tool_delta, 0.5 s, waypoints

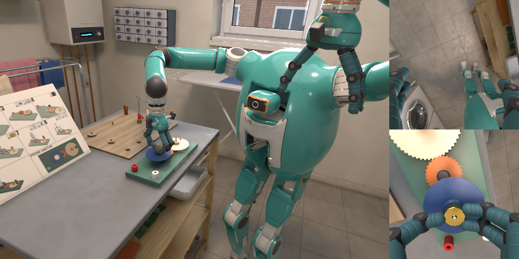R -110 464 801, 2 100 -1, 77 -2 -64, 20, tips 0 -20 129, 12 18 131, -12 16 131. L 249 135 482, 0 100 0, -65 0 76, 126, tips 0 75 145, 12 -74 147, -12 -74 147. Base. Camera 540, 2 42 91, 100 -5 0

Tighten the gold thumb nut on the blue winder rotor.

R505502500500500623485t500505498i500495498m500495498 L499500500 B500500500
